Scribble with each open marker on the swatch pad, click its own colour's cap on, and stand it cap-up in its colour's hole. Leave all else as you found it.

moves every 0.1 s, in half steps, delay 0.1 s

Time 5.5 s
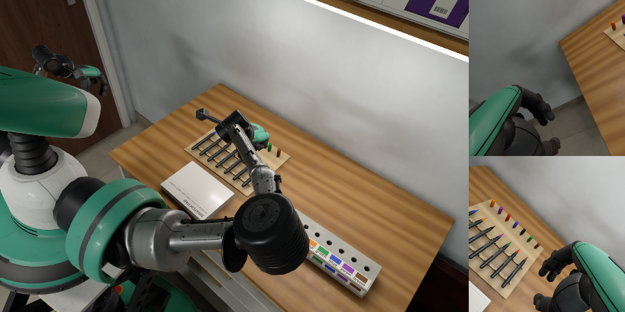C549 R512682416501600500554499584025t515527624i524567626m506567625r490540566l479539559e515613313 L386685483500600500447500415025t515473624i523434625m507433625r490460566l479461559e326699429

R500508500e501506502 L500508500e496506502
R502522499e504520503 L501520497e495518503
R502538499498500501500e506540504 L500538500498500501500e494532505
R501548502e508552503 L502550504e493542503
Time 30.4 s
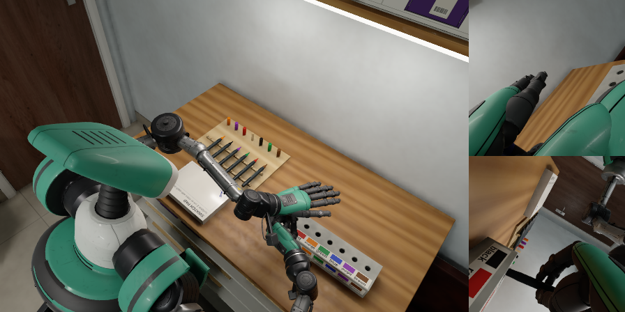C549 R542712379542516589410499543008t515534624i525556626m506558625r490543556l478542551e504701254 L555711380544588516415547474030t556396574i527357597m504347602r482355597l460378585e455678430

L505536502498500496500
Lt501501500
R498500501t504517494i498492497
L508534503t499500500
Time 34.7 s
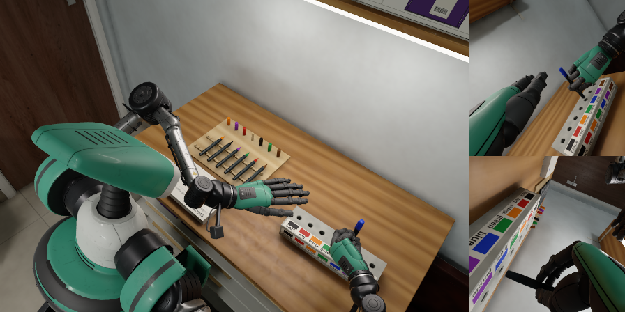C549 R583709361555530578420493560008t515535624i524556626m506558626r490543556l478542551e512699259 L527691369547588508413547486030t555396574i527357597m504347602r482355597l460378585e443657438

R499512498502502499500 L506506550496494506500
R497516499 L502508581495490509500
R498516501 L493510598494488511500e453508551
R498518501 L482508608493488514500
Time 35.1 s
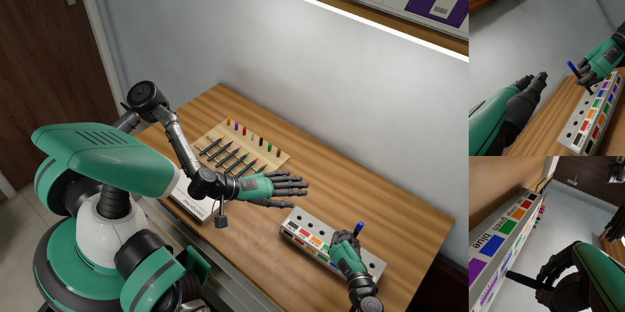C549 R583711361556529577421493560008t515535624i524556626m506558626r490543556l478542551e511700259 L528693378543590508412544482030t555396574i527357597m504347602r482355597l460378585e440659443

R498520501 L473506608493488514500
R500524500 L468504606494488511500
R500530500 L462504604494488511500e431512546
R500532500 L459504601495488513500e426506539
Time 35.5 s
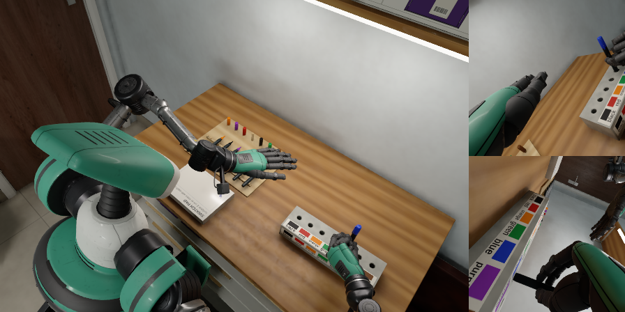C549 R583716361556529578421493560008t515535624i524556626m506558626r490543556l478542551e511700259 L523694401534594507411535472030t555396574i527357597m504347602r482355597l460378585e427662455

R500530500t500512496i499494498m500494497 L457502602495488513500
R500516500t500504499i500498499m500498499 L454500601496488511500
R499508498t500499500i500501500m500501500 L452500600496488511500
Rt500499500i500501500m500501500 L452500600496490511500e426514521
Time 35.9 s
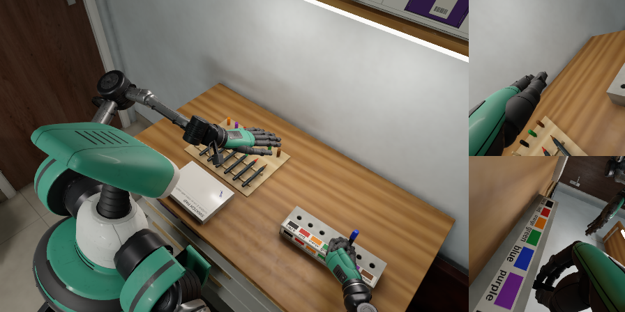C549 R583722361556529577421493560008t515534624i524556626m506559626r490543556l478542551e511701259 L513695422526596506411526463030t555396574i527357597m504347602r482355597l460378585e411665463

R496500497t500499500i500502500m500502500 L452500600496490511500e428512516
R487496486t500498500i500503500m500502500 L452500600496490511500e431514513
R476492476498500501500m500502500 L452500600496490511500e438518509
R459484477493504503500t500493500i499509500m500506500r500499502l500499501 L454498599498490510500e441512506
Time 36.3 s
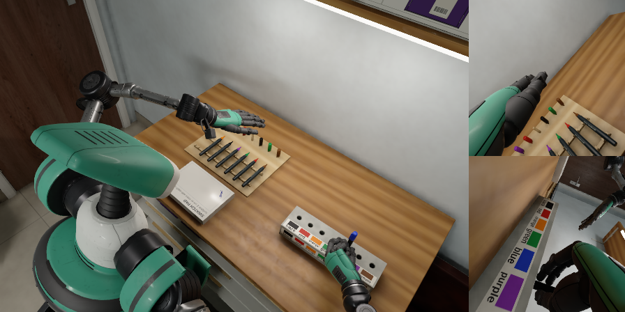C549 R582722360556529578421493560013t515532625i524559626m506561626r490543556l478542551e510702258 L503696443518598504412518456030t555396574i527357597m504347602r482355597l460378585e396668466

R442478494483510506500t500495500r500500504l501498505 L454500599498490510500e446514503
R427480532474516510500i500505500r500499504l500498504 L453502602498490510500e450514501
R417482572468520511500r500498506l501498505 L453504602497492508500e455510499
R416490594468520511500l501499504 L454510599498492510500
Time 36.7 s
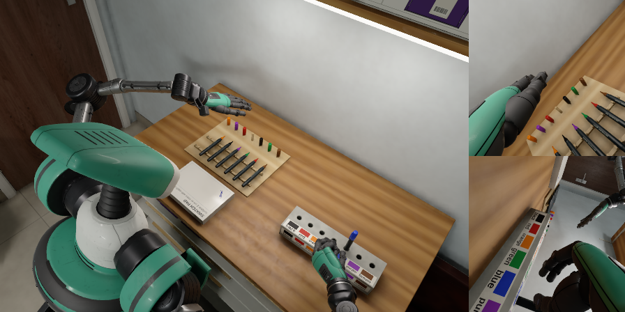C549 R571718359560539570425497566025t515527625i523567626m506566626r490542560l478540554e502700253 L493695464511599503414511450030t555396574i527357597m504347602r482355597l460378585e385671467

R423490600470518512500r500500503l501499504 L455508598498490510500
R426494601473514513500r500500502 L456510596498490510500
R425496604474514515500r500500502 L455512592498490510500
R425496604475512516500 L462514575497492508500
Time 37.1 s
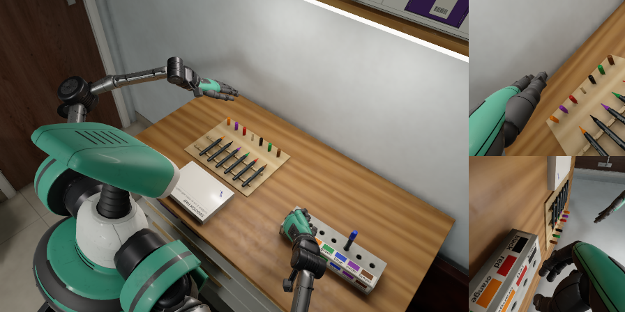C549 R555717379564558551434507574026t515526625i524567626m506567626r490541564l479539559e514688259 L483698484505600501417505444030t555396574i527357597m504347602r482355597l460378585e378674467

R428496605475512518500 L471510556498494505500
R431496603476510520500 L485506529
R429496604478506519500e571474646 L495502509501498502500
R427496603479504521500e551470651
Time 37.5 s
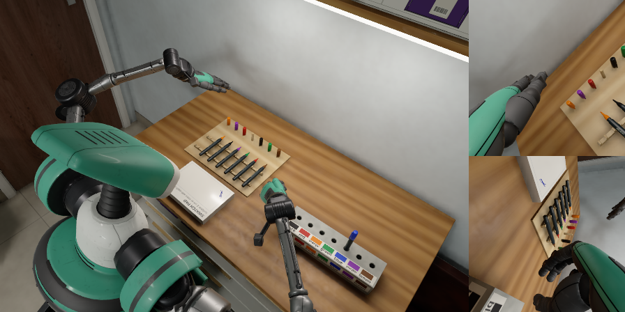C549 R539717400559574534438513578026t515526625i524567626m506567626r490541566l479539559e534684284 L476700496500600500419500441030t555396574i527357597m504347602r482355597l460378585e376675467

R426498601480502523500e532472648 L499498498
R424500602481500525500e516478643
R426502601481500525500
R426502601481498526500
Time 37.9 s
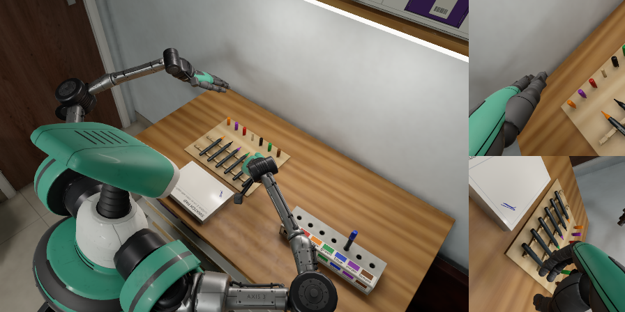C549 R524718421546586521438515577026t515526625i524567626m506567626r490541566l479539559e542678314 L476700496500600500420500440030t555396574i527357597m504347602r482355597l460378585e376675466

R426502601485498529500
R424502602486496531500e465504624
R425502599487494533500e456506618
R425506599486494535500
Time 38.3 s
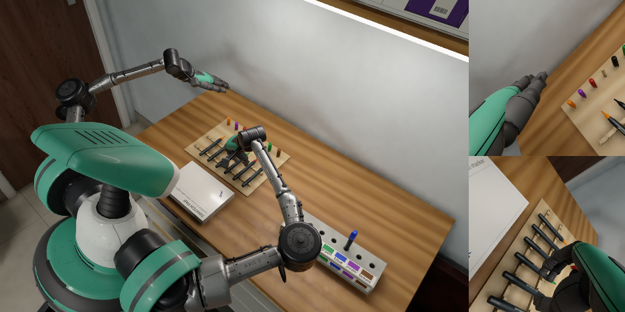C549 R508719442527596509434512574026t515526625i524567626m506567626r490541566l479539559e537678342 L476700496500600500420500440030t555396574i527357597m504347602r482355597l460378585e376675466

R426510597487494537500
R429514593487494537500
R435520583488492536500
R449526561490494531500e422522574
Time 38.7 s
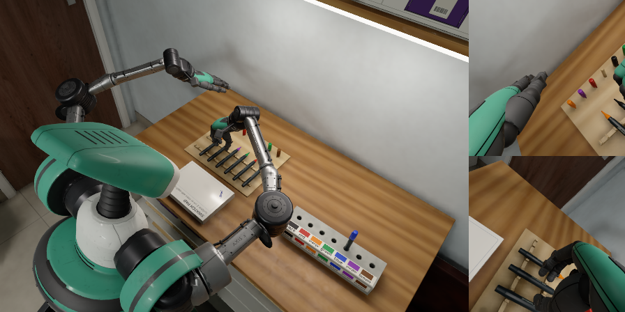C549 R491721462501600498429502570026t515526625i524567626m506567626r490541566l479539559e523683366 L476700496500600500420500440030t555396574i527357597m504347602r482355597l460378585e376675467

R469528539493496523500e441508548
R489518519497500512500
R498506505500500504500
hold
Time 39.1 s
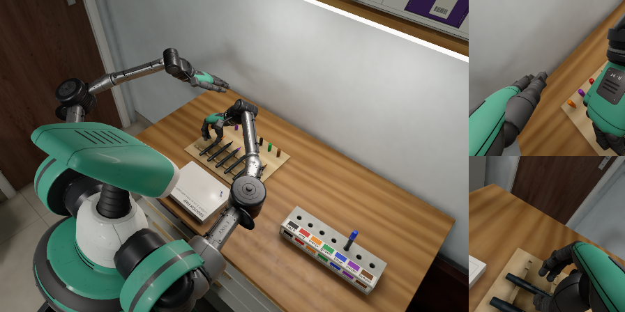C549 R483726471484598491427494568026t515526625i524567626m506567626r490541566l479539559e510686378 L476700496500600500420500440030t555396574i527357597m504347602r482355597l460378585e376675466

hold
R500500500
hold
Lt502501501i500501501
Lt518516510i499508509m500505505r500507507l500501501
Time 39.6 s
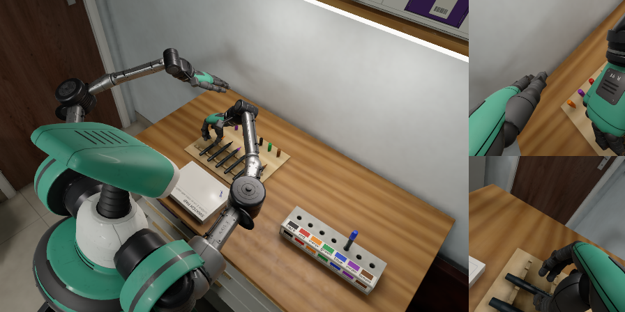C549 R483726471484598491427494568026t515526625i524567626m506567626r490541566l479539559e510686378 L476700496500600500420500440030t555396574i527357597m504347602r482355597l460378585e376675466

Lt522544528i498521519m501517514r502543523l501514511
Lt503573543i498529522m502533520r505588508l510556517
Lt461589541i498528518m502535517r507591469l517579489
Lt445570524i499518510m501529509r506556449l515563463
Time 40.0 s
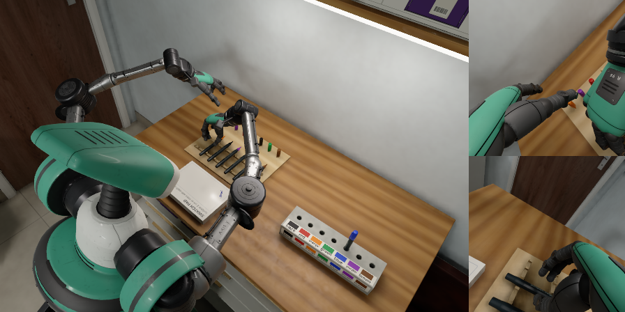C549 R483726471484598491427494568026t515526625i524567626m506567626r490541566l479539559e510687378 L476700496500600500420500440060t573451610i525381618m506372620r486425617l466415603e376675466

Lt453543506r503518463l512525462
Lt476522497l505503480
Lt489510497r500501494
R500506500 Lt495496500i500505501m500505500l501500497
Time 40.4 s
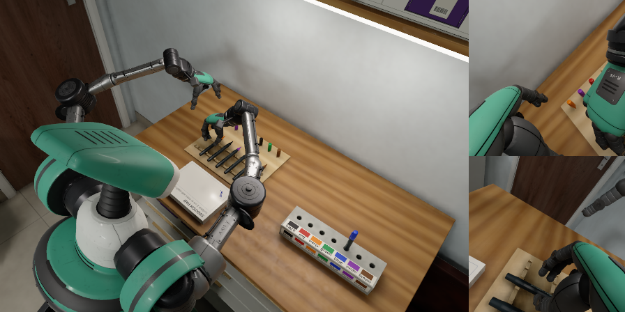C549 R483726471484598491427494568026t515526625i524567626m506567626r490541566l479539559e510687378 L476700496500600500420500440096t518510624i524395625m506393625r490460570l478461562e376675466

R498520501 Lt498490501i500510501m500511500
R498532501498500501500 Lt500486501i500511500m500512500l500500499
R498536501 Lt500489500m500512500
R498530501t500506500i500493500m500494500 Lt500490500i500507499m500512500
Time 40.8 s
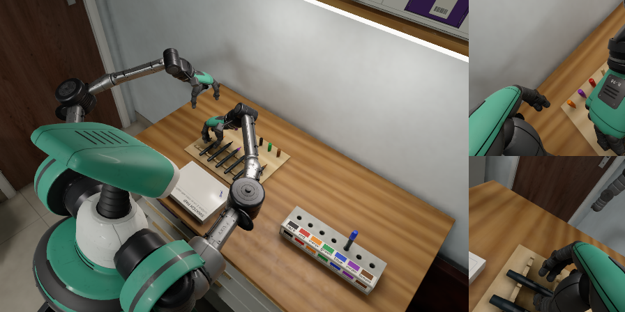C549 R483731471483598491427494568026t515526625i524567626m506567626r490541566l479539559e509688378 L476700496500600500420500440078t515499625i524408626m506405625r490460566l479461560e376675466

Lt500489500i500511500m500512500
R500504500i500492499m500494499 Lt500488500i500512500m500512500
Rt500505500i500492499m500494499 Lt500490500i500512500m500512500
Rt500505500m500494500 Lt500491500i500512500m500512500
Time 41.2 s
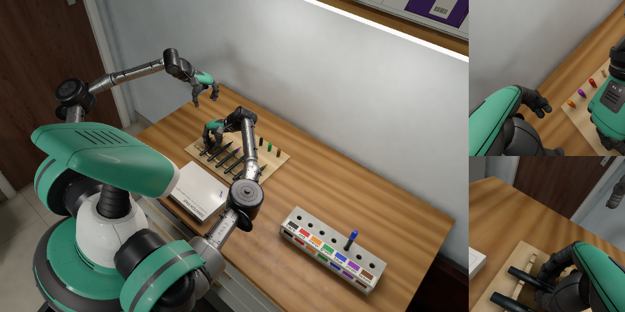C549 R483734471483598490427494568013t515532625i524559626m506560625r490541566l479539559e509690378 L476700496500600500420500440051t515485625i524420626m506420626r490460566l478461560e376675466

Rt500500499i500499500 Lt500491500i500512500m500511500
Rt500504499i499497499m500499499 Lt500492500i500505500m500506500
Rt501511497i498494498m500497497r500500499l500501499 Lt500496500i500504500m500504500
Rt501517495i498491497m500494496r500500497l501500497 Lt500499499
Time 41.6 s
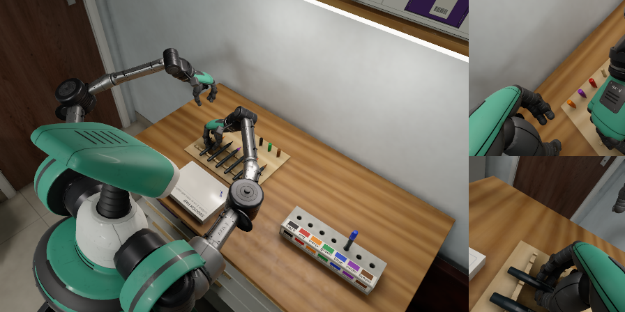C549 R483734471483598490427494568010t515532625i524557626m506558626r490541566l479539559e509691379 L476700496500600500420500440029t515475625i524431626m506432626r490460566l478461560e376675466

Rt501517494 Lt500495498i500505499m500504499r500500499l500500499
R499498498i498490497m500493497r500500497l501501497 Lt500499500i500501500m500500499r500499500l501500500
Rr500500497l501501497 Lm500499500
Ri498490496 Lt500501501
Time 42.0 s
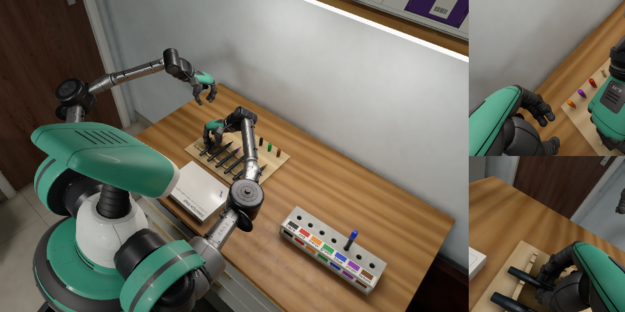C549 R482734471483598490427494568008t515534624i524557626m507558625r490541562l479539556e509691378 L476700496500600500420500440024t515473624i524434625m506434625r490460566l479461559e376675466

Rr500500497l500500498
hold
Rr500501497l500500498
R500490500 L507506501
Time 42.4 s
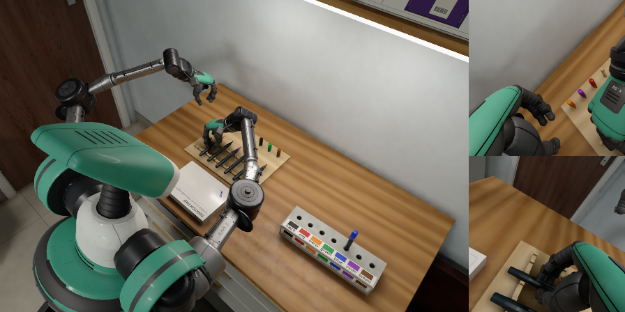C549 R482734471483598490427494568008t515534624i524557626m507558625r490541559l479540553e509691378 L476700496500600500420500440025t515473625i524434626m506433625r490459566l479461560e376675466

R500474500 L520520506
R499460485497504504500r500501498l500501499 L538540511e527502505
R494454454493510512500e559486457 L555558518
R490458423488516521500e584494430 L567568520
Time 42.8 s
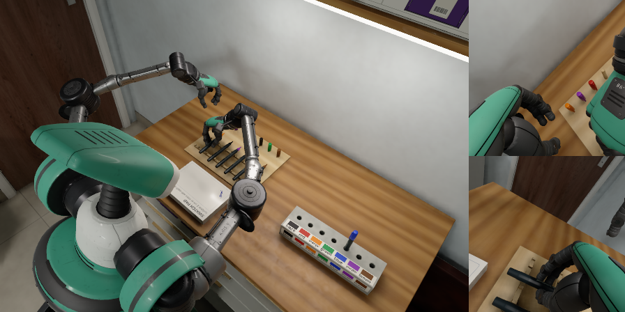C549 R482728469481598490428494570008t515534624i524557626m507558625r490542557l479540552e511689377 L482706498500600500420500441025t515473625i524434626m506433625r490459566l479461560e380675467

R487464398485520525500e591502407 L569570521
R482476382483520526500t503516495i498491497m499492497r499501500l500501499e588512395 L559564519
R481480379483520526500e576512389 L544550515
R480484377483520526500e562510387 L528532509
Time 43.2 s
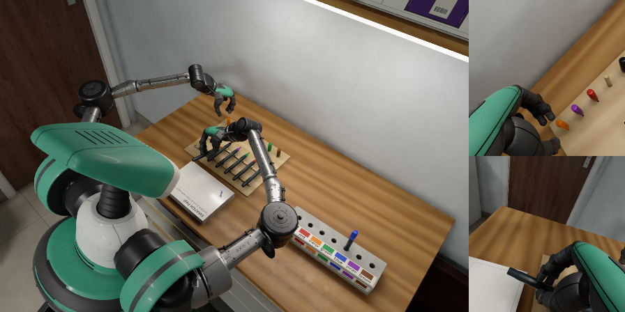C549 R479722448464592484440490579008t515534624i524557626m507557625r490542556l478541551e529689359 L495720502499600499420499441025t515473625i524434626m506433625r490459566l479461560e392678468

R482482376482520524500e550506384
R481484374482520524500e538504383 L502500499
R479488375483520521500
R481490379483520521500 L500500500
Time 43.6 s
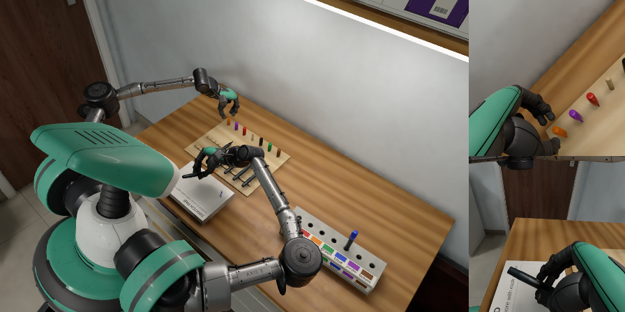C549 R474718422447583482454491589008t515534624i524557626m507557625r489543556l478542550e540690335 L497722503500600500420500440025t515473625i524434626m506433625r490459566l479461560e395679468

R482492387483520521500
R484496404484518518500
R488506428487514515500
R493510457490510511500
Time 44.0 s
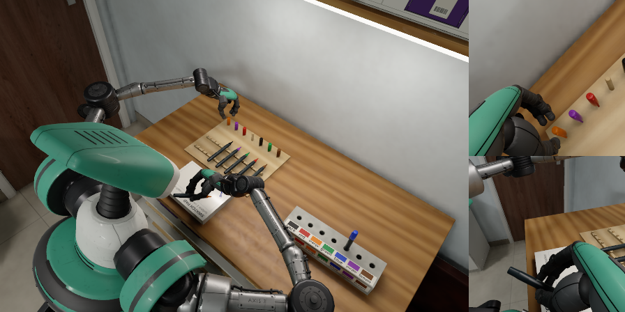C549 R470717401434573482468495595008t515534624i524557626m507557625r489543556l478542550e542691311 L497723503500600500420500440025t515473625i524434626m506433625r490459566l479461560e395679468

hold
hold
R500500500
hold
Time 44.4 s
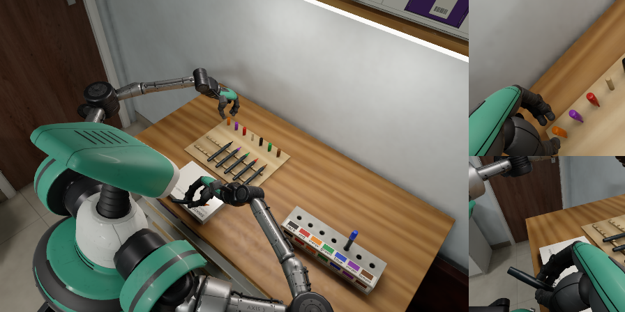C549 R470718397431570482472497596008t515534624i524557626m507557625r489543556l478542550e541692304 L497723503500600500420500440025t515473625i524434626m506433625r490459566l479461560e395679468

R500504500 L500504500
R502516504e502498504 L501520502
R503524507501498497500 L502534504
R503526507 L502538504
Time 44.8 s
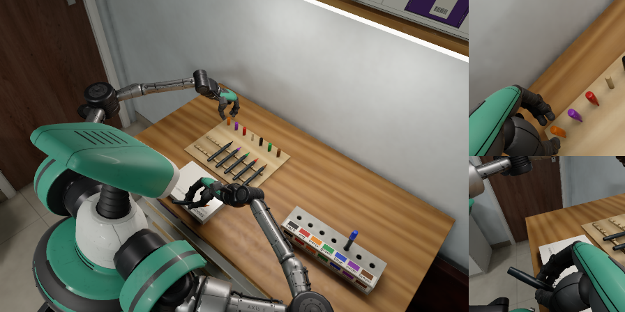C549 R470720397431570482471497596008t515534624i524557626m507557625r489543556l478542550e541692305 L497725503500600500420500440025t515473625i524434626m506433625r490459566l479461560e395680468

R502522514501500497500 L502528504t500494500i500506500m500505500
R502512528
R501502539 L500504500t500494500i500506500m500505500
R500500542 Lt500495500i500506500m500505500
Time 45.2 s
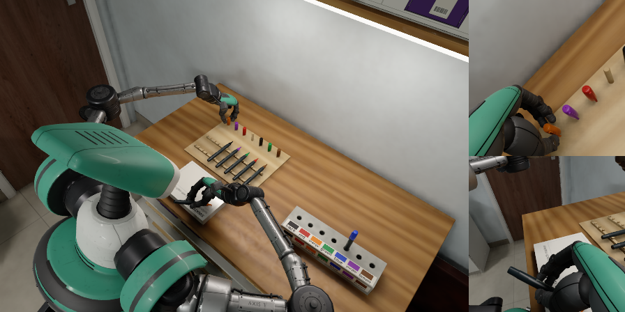C549 R471724402432571482471497596008t516534624i524557626m507557625r489543556l478542550e541693308 L498730504500600500420500440016t515468625i524439626m506437625r490459566l479461560e396682469

Lt500495500i500506500m500505500
R496500491 Lt500499500i500507500m500505500
R493500466 Lt500496499i500502499m500501499
R491500458 Lt501491497i499503498m500502498r500500498l500500499
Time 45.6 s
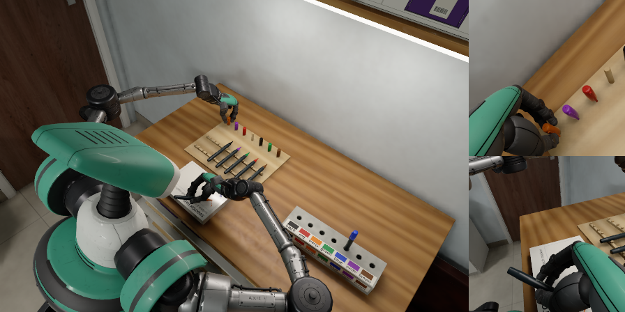C549 R470724404433571482471497596008t516534624i524557626m506557625r489543556l478542550e542694313 L498730504500600500420500440010t515467625i524444627m506441626r490459566l479461560e396682469

R493500475 Lt501486495i499504497m500504497r500500497l500500497
R495502509
R499502536 L498490501i498506498m500506498r500500497l501500497
R502502543 L498474501t501489497r500500497l501499497
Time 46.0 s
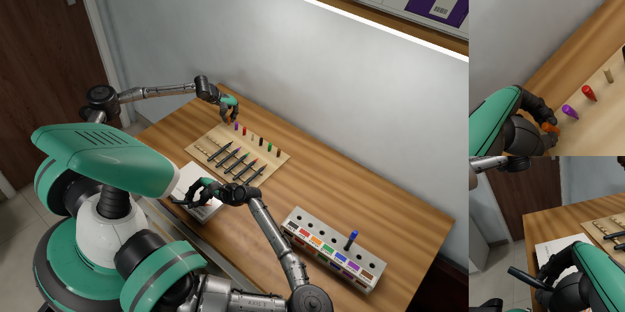C549 R469724402433572482471497596008t516534624i524557626m506556625r489543556l478542550e541694309 L498730504500600500420500440008t515464624i524443625m506440625r490459563l479461557e396682469

R503492534e502492532 L501456497
R502472514501500497500t500517495m499494497 L505444491502502499500i499507498r500500497l500500498
R517456494505502491500 L516442473502506499500l500500498
R544448475510504480500 L530454442500508500500r500499497l500500498
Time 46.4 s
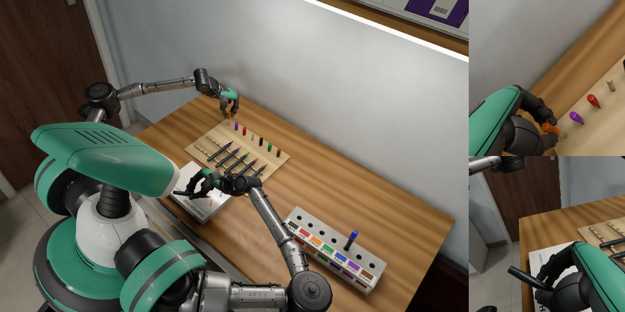C549 R470721408433572482471497596008t515534625i524557626m506557625r489543556l478542550e542692316 L498721503500600501419501441008t515465624i524443626m506441625r490460560l479460554e396680468

R572446460514506469500 L545462417500510500500
R588448448513508463500 L551468406500510500500e534478493
R595454440514508460500 L548472405501510502500i498506498r499499498l500499499
R601458437514506460500 L545474404500510500500
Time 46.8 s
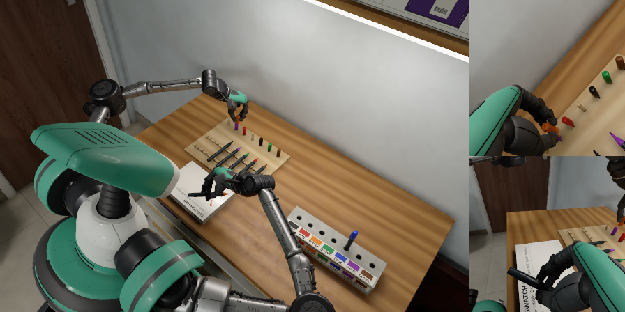C549 R486711399451587493475494597008t515534625i524557626m506557625r489543556l478542550e541686302 L508714486500600501415500447008t515465624i524444626m507441625r490459558l479460552e401676467

R602462435516504459500 L545474402500510500500
R601466433518502458500 L545472402500512500500
R599470429522500457500 L542472401500512500500r500499499l500499499e547476482
R597472428526496452500 L542470401500512500500e545472479
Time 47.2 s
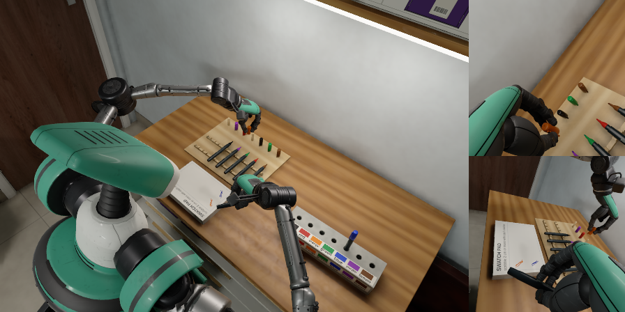C549 R508704386478597506476488596008t515534625i524557626m506557625r489543556l478542550e534683283 L517708466500600501411500454008t515465624i524443626m507441625r490458556l478459551e410673465

R592478428529492449500 L540470402500512500500
R584482430532486450500e420510414 L537466401499512498500
R573490435534480449500e416518424 L535468400499512498500
R560496445536476450500e417524435 L534464402500512500500
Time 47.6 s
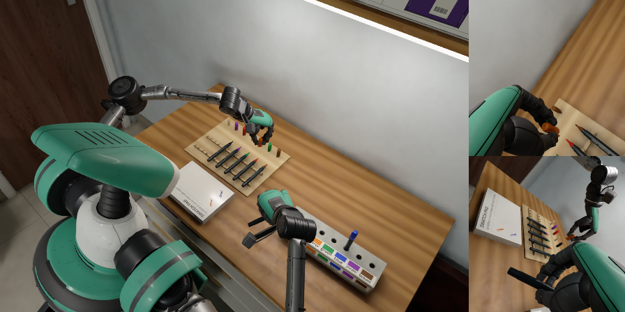C549 R528700372511595528463478590008t515534625i524557626m506557625r489543556l478542550e518684263 L525702445501600501408501462008t515465624i524443626m507441625r490457556l478458551e420668460

R546504456534474451500e426528451 L532464403500514500500
R533512467533470453500 L531462401498514501500
R526516479533468453500 L530462400498514501500
R520520491533466453500 L529462402500514500500
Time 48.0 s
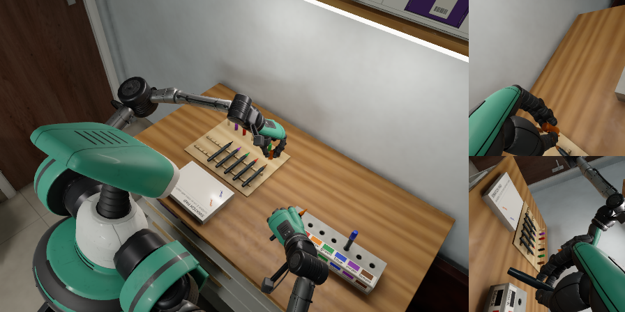C549 R538700365533577554439474575008t515534625i524557626m506557625r489543556l478542550e503690252 L532694425500600501404500471008t515465624i524443626m507441625r490457556l478458551e431663453

R515524504533466453500 L527460401499514498500e546472448
R510526517535466453500 L527460401499514498500
R511530532535468453500 L527458401499512498500
R517532550535472453500 L525460402500512500500e536464430
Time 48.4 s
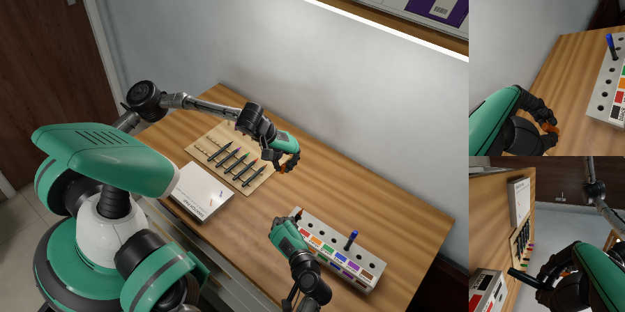C549 R541704367538548579416483551008t515534625i524557626m506557625r489543556l478542550e498697251 L538686404500600500402500481008t515465624i524443626m507441625r490457556l478458551e440658442

R523530558531476457500 L524466414500510500500e522450428
R522522552524484467500 L518472434500508500500e513456439
R517514536515492480500 L510482460
R507506519507498490500 L503490483
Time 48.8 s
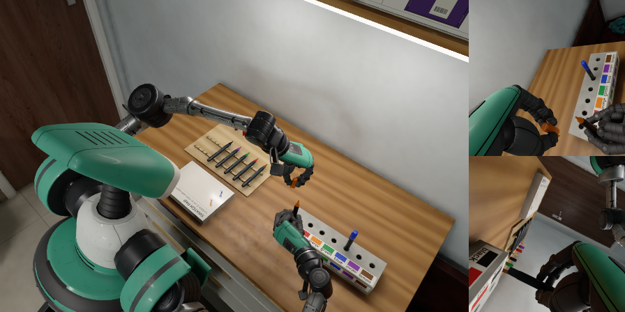C549 R545709379535521591407498536008t515534625i524557626m506557625r489543556l478542550e507700256 L543680387500600501401500487008t515465624i524443626m507441625r490457556l478458551e446650428

hold
L500498500499500498500
hold
Rt503516494
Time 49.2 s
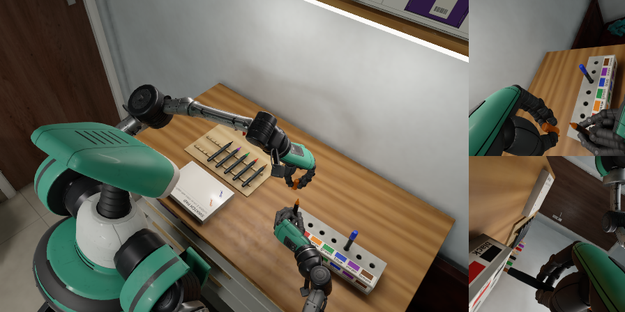C549 R546709380535518592407500536008t515534625i524557626m506557625r489543556l478542550e509699257 L543679386500600500401500487008t515465624i524443626m507441625r490457556l478458551e447650426

L498500501
hold
R500498500500498500500
R500496500
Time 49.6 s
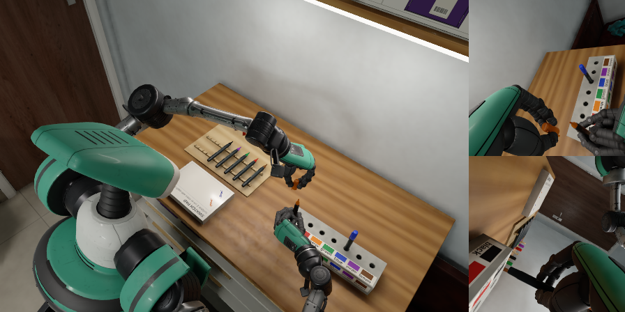C549 R546709380535518592407499536008t515534624i524557626m506557625r489543556l478542550e509699257 L543679386500600500401500487008t515465624i524443626m507441625r490457556l478458551e447650426

Lt502489496i499506498m499507497
hold
hold
R498506501497502499500 L504504489
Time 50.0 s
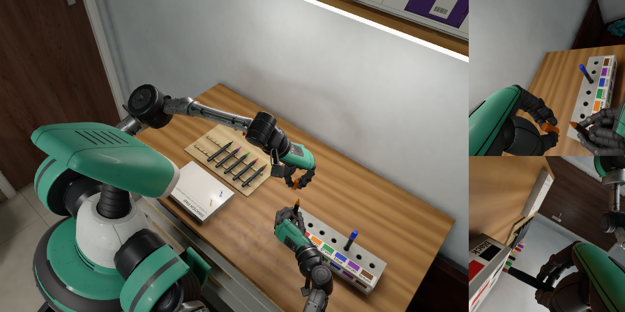C549 R546709380534518592406499535008t515534624i524557626m506557625r489543556l478542550e509699257 L543679386500600500401500487007t516465624i524443626m506441625r490457556l478458551e447650426

R496514502496502500500 L509510481
L510514475499502498500
L510514478
L505516487
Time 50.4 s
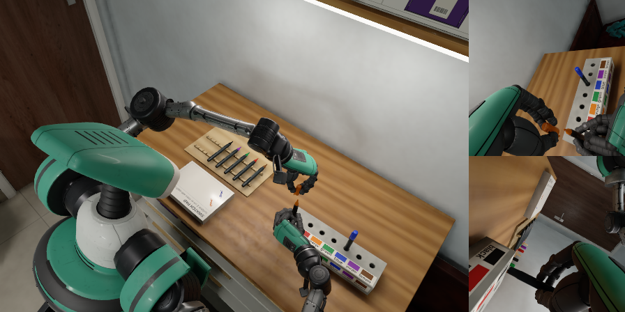C549 R545711380535520591407500536008t515534624i524557626m506557625r489543556l478542550e509699257 L545681382501600500401501488007t516465624i524443626m506441625r490457556l478458551e448650424

L501520493
L499524498
L500526500
L500524500
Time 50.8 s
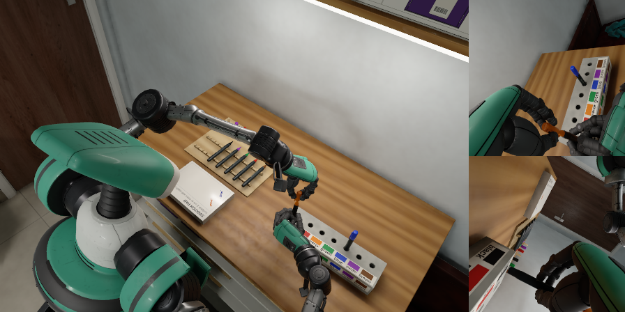C549 R545711380535520591407500536008t515534624i524557626m506557625r489543556l478542550e509699257 L545686381501600500401501488007t516465624i524443626m506441625r490457556l478458551e449652424

L500522500
hold
Rt501516495 L498504501
hold
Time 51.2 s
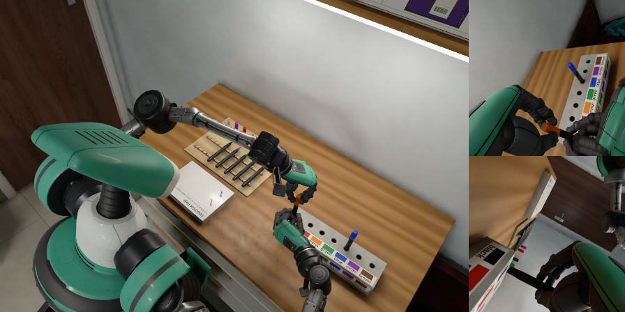C549 R545711380535520591407500536008t516534624i524557626m506557625r489543556l478542550e509699257 L545690381501600500401501488007t516465624i524443626m506442625r490457556l478458551e450654425

Lt500489497m500505498
Lt500492498i499505498m500504498
L500500500t500497499i500502499m500501499
L500502500t501500500i500499500m500499500
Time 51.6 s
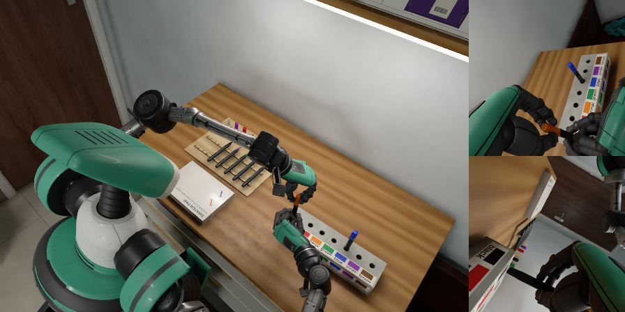C549 R545711380535520591407500536008t515534624i524557626m506557625r489543556l478542550e509699257 L545690381501600500401501488008t515465624i524444625m506441625r490457556l478458551e449654425

L500504500t501501500i500498500m500499500
L500502500t500501500i500498500m500498500
L500482500t500502500i500497500m500498500
L499462498t500505500i500493500m500494500r500501501l500501501
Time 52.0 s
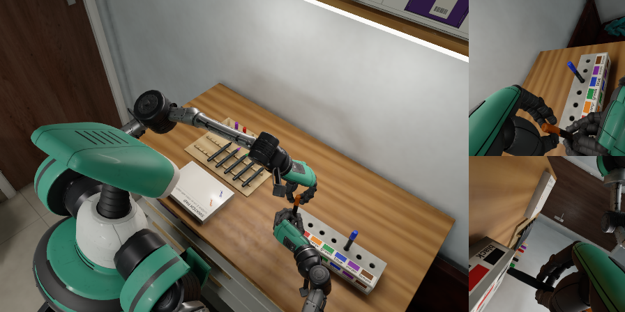C549 R545711380535520591407500536008t515534624i524556626m506557625r489543556l478542550e509699257 L545690381501600500401501488012t516467625i524441626m506439625r490457556l478458551e450654426

L499452498t500511500i499488500m500489500r500501502e497480484
L499456498i500489500r500502506l500501504
L500472500t499507500i500493500r500501504l501503505
Li500497500l501501506
